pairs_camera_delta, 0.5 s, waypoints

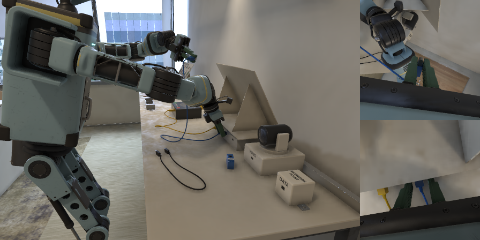R 189 57 1027, 40 85 35, 17 31 -94, 32. L 56 -266 958, 58 60 -55, 31 -79 -53, 12. Base. Camera 417, -1 -95 -31

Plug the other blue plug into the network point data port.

R: position x=-22 y=-82 z=-78 rotation rx=+2.0 ry=-3.1 rz=-0.1 | L: position x=+7 y=+20 z=-7 grip=-12 | base forward=+0 left=+0 turn_left=+0.0
